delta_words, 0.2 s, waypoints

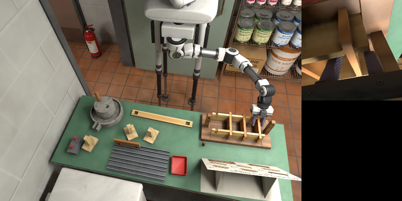R 571 1239 667, -7 89 -45, 99 -1 -17, 40. Base. Camera 1321, -5 82 57, 100 6 0

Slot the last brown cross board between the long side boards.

R up 6 away 3 tipaway 0
